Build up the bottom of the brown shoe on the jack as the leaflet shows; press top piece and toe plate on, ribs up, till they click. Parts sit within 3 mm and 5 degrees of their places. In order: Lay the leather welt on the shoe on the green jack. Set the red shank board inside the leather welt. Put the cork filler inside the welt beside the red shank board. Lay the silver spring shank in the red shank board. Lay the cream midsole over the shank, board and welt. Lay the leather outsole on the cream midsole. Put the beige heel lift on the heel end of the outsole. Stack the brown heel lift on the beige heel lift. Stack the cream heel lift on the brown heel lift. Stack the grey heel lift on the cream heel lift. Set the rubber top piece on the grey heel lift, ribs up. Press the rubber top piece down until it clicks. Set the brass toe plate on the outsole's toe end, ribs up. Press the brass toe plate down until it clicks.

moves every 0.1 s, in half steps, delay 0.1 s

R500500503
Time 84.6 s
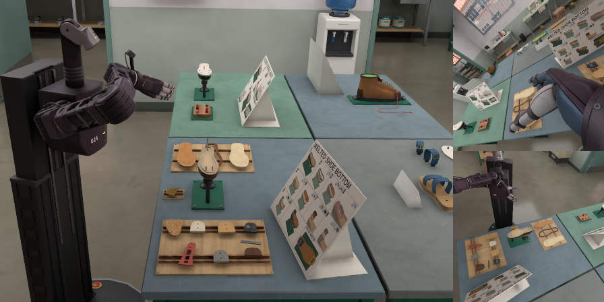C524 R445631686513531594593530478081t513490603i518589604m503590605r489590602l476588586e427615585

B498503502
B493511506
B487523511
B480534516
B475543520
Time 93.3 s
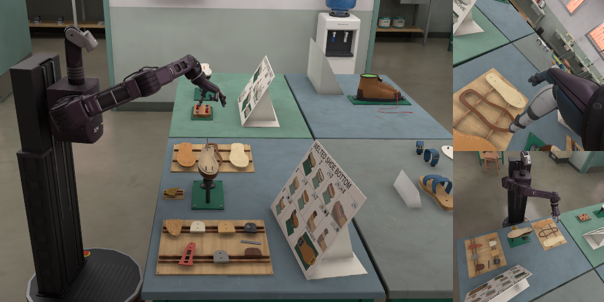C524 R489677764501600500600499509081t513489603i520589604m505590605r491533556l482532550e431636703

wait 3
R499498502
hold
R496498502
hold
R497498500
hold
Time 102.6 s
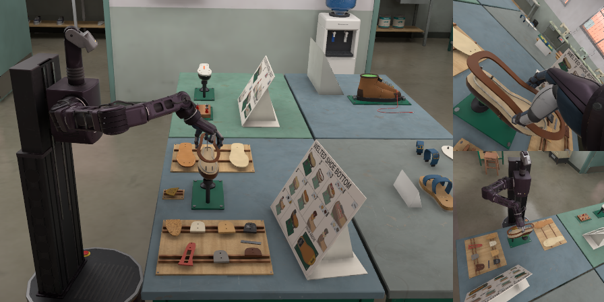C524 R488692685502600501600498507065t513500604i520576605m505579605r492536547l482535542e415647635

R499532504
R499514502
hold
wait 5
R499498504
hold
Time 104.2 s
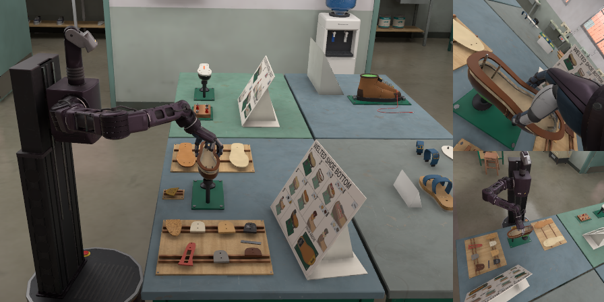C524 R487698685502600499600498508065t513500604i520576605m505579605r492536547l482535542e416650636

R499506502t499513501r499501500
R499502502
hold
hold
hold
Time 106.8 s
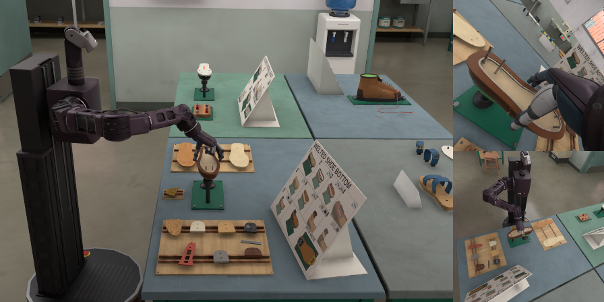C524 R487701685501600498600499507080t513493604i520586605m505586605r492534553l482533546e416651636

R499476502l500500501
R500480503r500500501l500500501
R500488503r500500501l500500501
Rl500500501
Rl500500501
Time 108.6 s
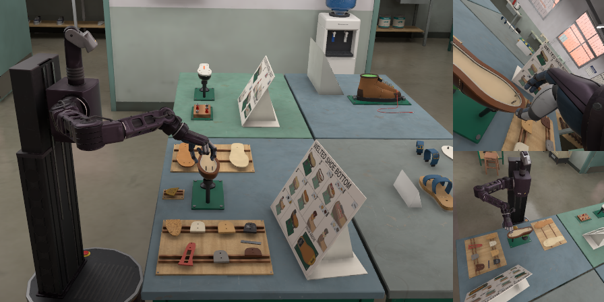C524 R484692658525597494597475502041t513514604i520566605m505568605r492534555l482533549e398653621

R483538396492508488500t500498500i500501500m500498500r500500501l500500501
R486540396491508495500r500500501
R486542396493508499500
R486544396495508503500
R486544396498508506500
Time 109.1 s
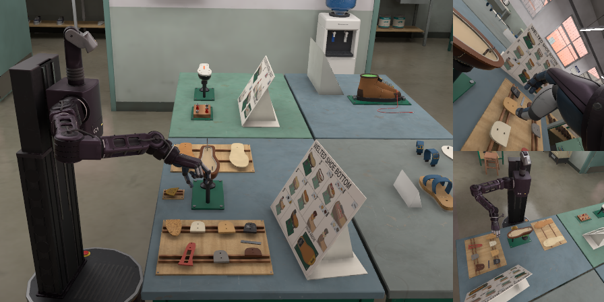C524 R481702632532594486595468498041t513513604i520566605m505566605r492534556l482533550e384660614

R487544397504508514500e488500498
R490546397509510523500
R492544399515508529500
R492548399518508531500
R491548406518506525500
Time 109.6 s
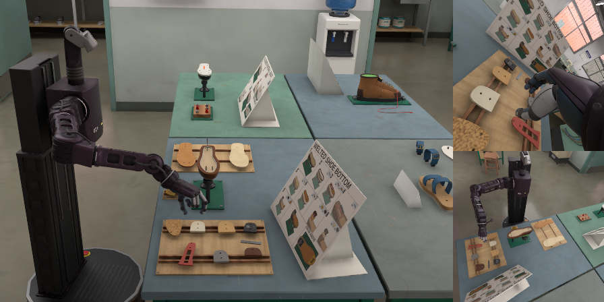C524 R478715604512599492599487489041t513513604i520566605m505566605r492534556l482533550e384661614

R491548414514506520500
R492548435508504512500
R493546455505502507500
R495536478
R498524493
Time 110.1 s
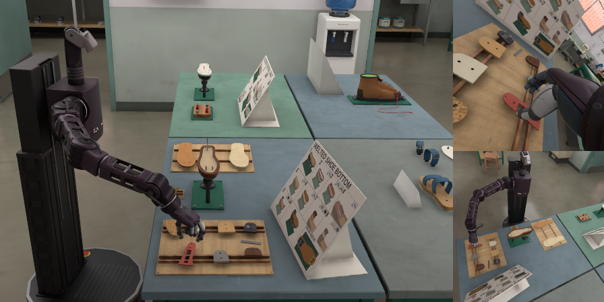C524 R476726589501600500599499486041t513513604i520566605m505566605r492534556l482533550e394668618

R499512502
hold
hold
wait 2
R499508502
R499520502
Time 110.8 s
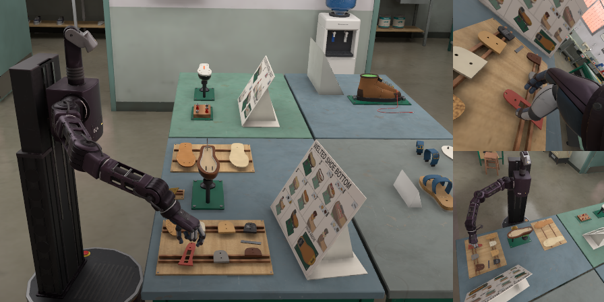C524 R476728589501600500599499486041t513513604i520566605m505566605r492534556l482533550e394669618

R499528502
R499528502
R499522502
R500514503
hold
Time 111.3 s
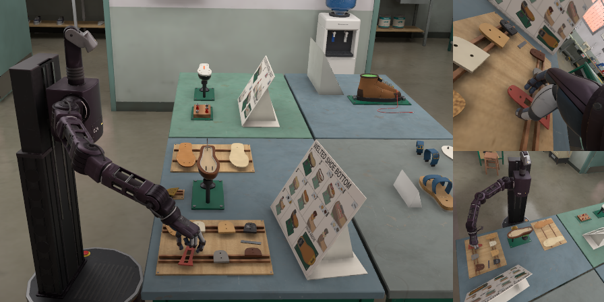C524 R476734589501600500599499486041t513513604i520566605m505566605r492534556l482533550e396673620

hold
hold
Rt500505500i500495500m500495500
hold
Rt500505500i500495500m500495500
Rt500504500i500495500m500495500
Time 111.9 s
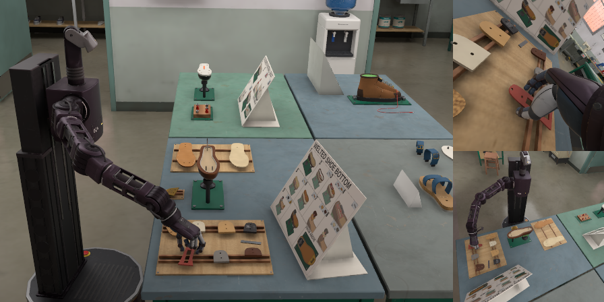C524 R477735589501600500599499486033t513516604i520562605m505562605r492534556l482533550e396673620

Rt500504500i500495500m500495500
Rt500504500i500495500m500495500
Rt500499500i500495500m500499500
Rt500503499i500499500m500498499r500500499
Rt500508498i499499499m500497498r500500498l500500498
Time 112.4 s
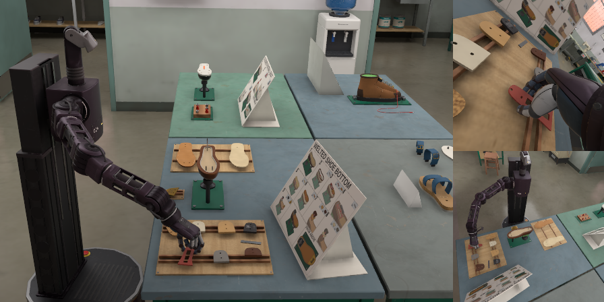C524 R477735589501600500599499486027t513518605i520557606m505558606r492534556l482533550e396673620

Rm500498499r500500497
Ri499497499m500497499
Rr500500498l501500498
Rt501506499m500496499r500500498
Rr500500498l500500498
R497492503
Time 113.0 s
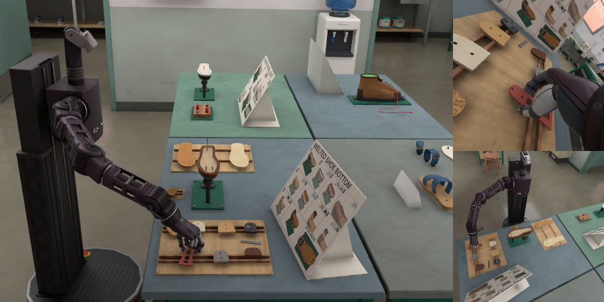C524 R476735589501600500599499486026t513519604i520558605m505558605r492534552l482533547e396673620

R497480503
R499464510r500501499l500501499
R501448524497500497500e478460486
R502436544495500493500
R503430568492498488500
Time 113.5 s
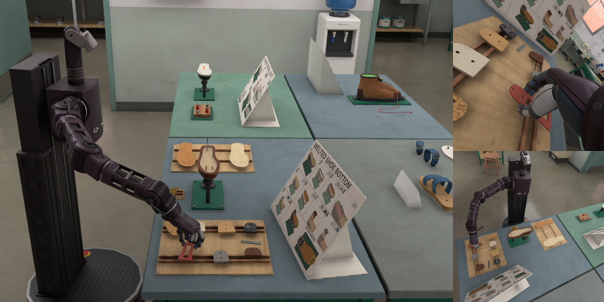C524 R477728591502600498599498486026t513519604i520558605m505558605r492535550l482534545e392666617

R505428590487496481500
R506430605484496476500
R506434610484494473500
R507438613486494473500
R508440614491494477500
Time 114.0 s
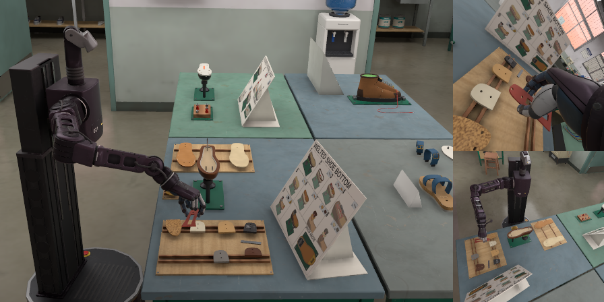C524 R478713611518598488598481489026t513519604i520558605m505558605r492535550l482534545e382660614

R509442613496496481500
R512442613500494487500
R511446611505494494500t499506499i500497500r500501499e532478512
R512446613507494498500
R512446613507494501500
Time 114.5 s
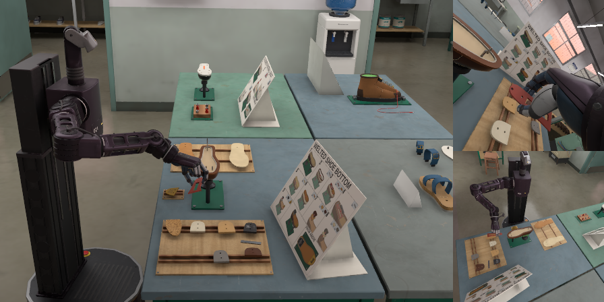C524 R481697640532594487594467495026t513519604i520558605m505558605r492535550l482534545e387657616

R512446615507494504500
R512450615509494508500
R512452615510494513500e568454544
R515456615510494522500e573446556
R517458616508494528500
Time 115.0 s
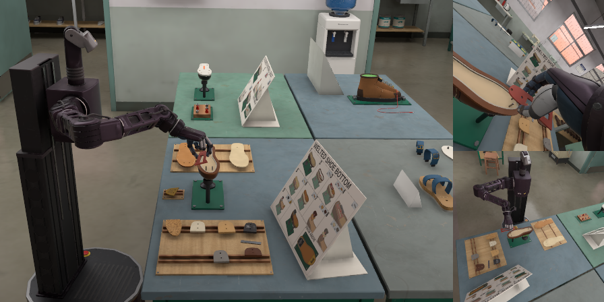C524 R484686665528596495596472497026t512519604i520557605m505558605r492536549l482534545e399650622

R516464621505494531500
R516476618504494527500
R512494613502496523500
R509516591500498516500e553488568
R506538560501498508500e535502543
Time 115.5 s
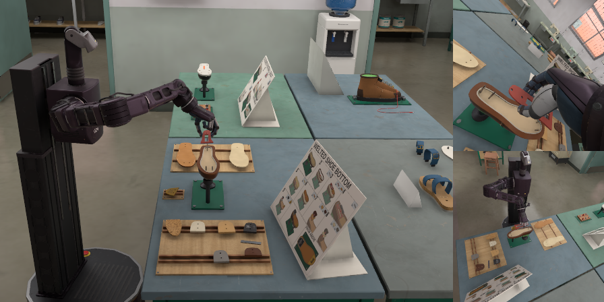C524 R487680696504600500600496500026t512519604i520557605m505558605r492536549l482534545e420640644

R503544531
R498536512t501507499
R497522503
R499510502
hold
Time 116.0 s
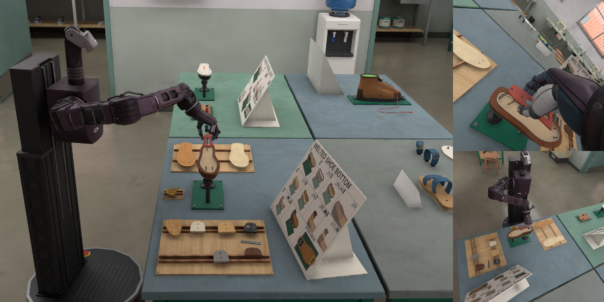C524 R488688701502600500600498501026t512519604i520557606m505558605r492536549l482534545e422642647

hold
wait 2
R497502503
R497506503500502500500
R497514503
R497522503
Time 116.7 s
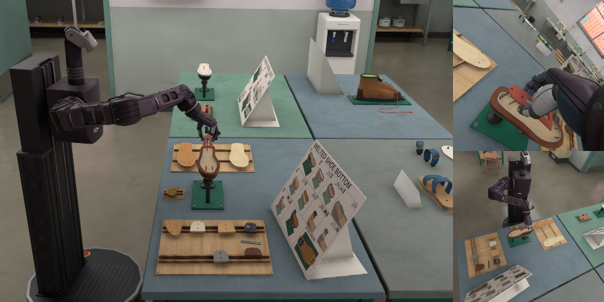C524 R488689702502600500600498500026t512519604i520557606m505558605r492536549l482534545e422643647

R497530503
R499534502
R499532502
R497526503
R497518503
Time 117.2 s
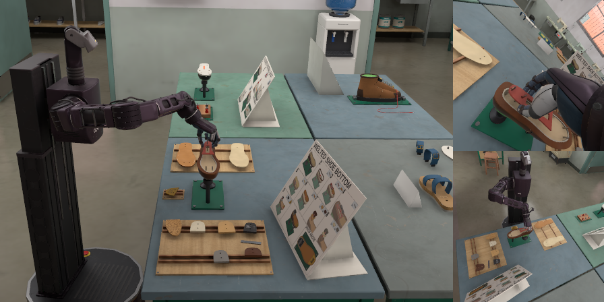C524 R487696702502600500600498500026t512519604i520557606m505558605r492536549l482534545e423646646

R499510502
R499506502
hold
hold
hold
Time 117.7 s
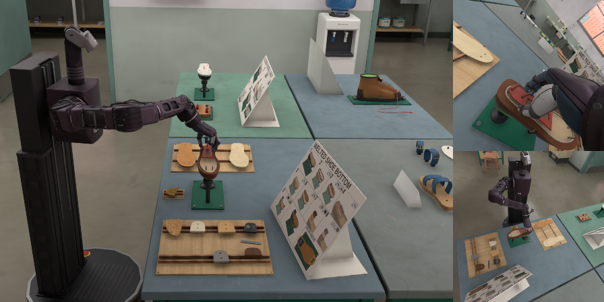C524 R487699702502600500600498500026t513520604i520557606m505558605r492536549l482534545e424648646

R497500500
hold
hold
R497500503500498500500
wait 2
Rt501504499m500497499
Rt500501500i500499500m500499500
Rt500499500i500501500m500501500
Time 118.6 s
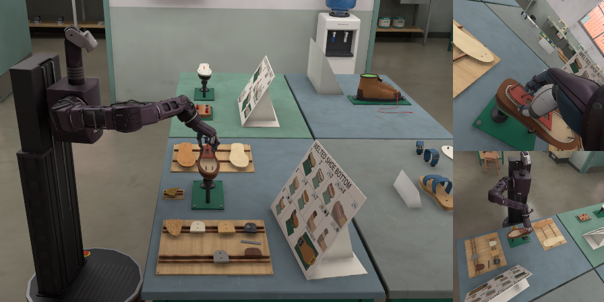C524 R487699701502600500600498501026t513520604i520558606m505558605r492536549l482534545e423648646

Rt500497500i500503500m500503500
Rt500495500i500505500m500505500
Rt500493500i500507500m500507500r500500502l500499502
Rt500493500m500505500r500500503l500499503
Rt500493500i500503499r500498505
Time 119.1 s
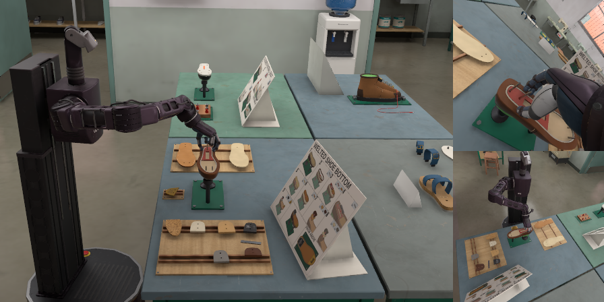C524 R487699702502600500600498501035t513516604i520563606m505563606r492535550l482534546e423648646

Rr500498503l501499502
Rt500501500r500499503l500500501
Rt500503500l500500501
Ri500499501l500500501
hold
